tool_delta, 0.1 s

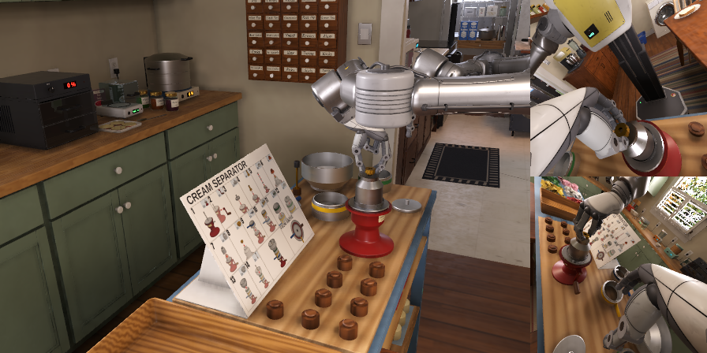R 384 413 1415, 0 100 0, -97 0 -25, 83, tips 10 1 134, 26 100 135, 7 101 136, -11 43 71. L 265 435 1193, 0 100 1, -100 0 -3, 20, tips 16 -32 134, 26 -69 135, 6 -68 135, -11 -47 60. Base. Camera 679, -1 35 93, 100 2 0

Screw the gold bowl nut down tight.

R501500499500500500501t500499500i500500500m500500500r500500500 L500500500500501514485t499485496i498510497m500506498r500500500 B500500500
